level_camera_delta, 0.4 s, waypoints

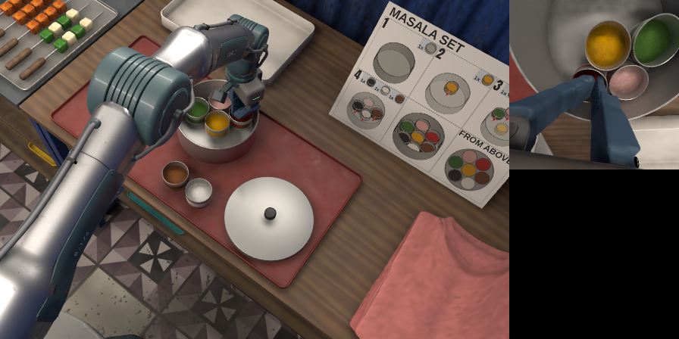R 36 1009 673, 0 100 0, -55 1 84, 2. Base. Camera 1050, 6 89 46, 100 -7 0

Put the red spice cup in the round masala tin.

R500502500501500500498 B500500500
